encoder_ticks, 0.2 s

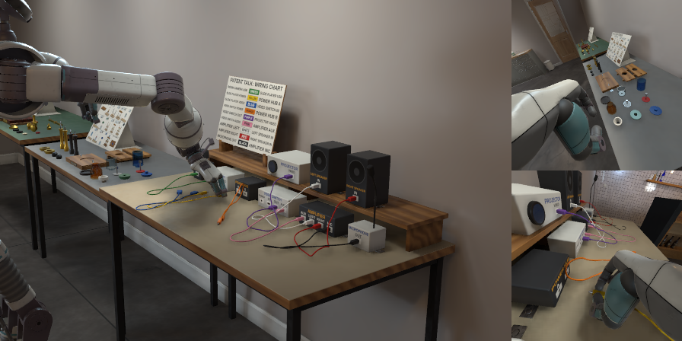R joints 101 16 -124 72 -114 86 -4, 810 -167 820, 36 -8 -93, -20 -98 0, 0, tips 24 43 133, 27 69 136, 9 57 76. L joints 123 79 -120 123 -130 95 -38, 569 513 1037, 25 0 -97, 0 -100 0, 11, tips 24 -36 133, 26 -80 135, 8 -54 93. Torso joints 524. Base. Camera -507 -2199 1571, 57 78 -26, 81 -59 0
3196,2228,635,2872,754,3028,2002,0,24,43,133,27,69,136,9,57,76,3443,2942,680,3453,572,3131,1616,11,24,-36,133,26,-80,135,8,-54,93,524,0,0,2048

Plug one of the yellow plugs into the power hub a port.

3197,2228,635,2873,753,3028,2003,0,28,55,127,30,57,128,9,57,77,3443,2942,680,3453,572,3131,1616,11,24,-36,133,25,-80,136,8,-54,93,524,0,0,2048
